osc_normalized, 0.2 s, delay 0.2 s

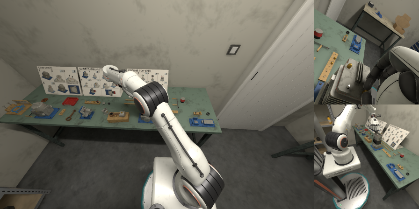R 552 306 1034, -1 -12 -99, -20 -97 12, 0, tips 22 52 155, 27 77 156, 9 63 91, -14 58 82, -31 59 74. Base. Head 3 49. Camera 18 162 1634, 65 3 -76, 5 -100 0

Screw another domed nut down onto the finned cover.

[0.007, 0.011, 0.005, 0.082, -0.093, -0.503, 1.00, 0.000, 0.000, 0.000, 0.000, 0.000, 0.000, 0.000, 0.005, -0.009, 0.000, 0.000, 0.000, 0.000, 0.000, 0.000, 0.000, 0.000, 0.000, 0.000, 0.000]
